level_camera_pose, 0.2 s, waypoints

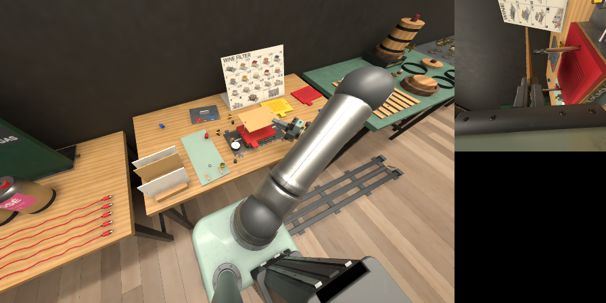R 232 535 534, -81 0 59, 0 100 0, 3. Base. Camera 676, 0 83 56, 100 0 0
R558634384419500559500600500003 B500500500

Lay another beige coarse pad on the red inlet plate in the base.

R558635383419500559500600500004
